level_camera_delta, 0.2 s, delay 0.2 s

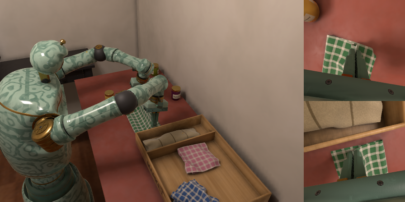R 5 843 938, -10 95 -28, -92 -20 -35, 2. L -91 841 1180, -26 96 13, 92 20 35, 2. Base. Camera 906, 0 60 80, 100 1 0

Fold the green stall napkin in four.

R516520506498500508499 L515520506496501508498 B500500500
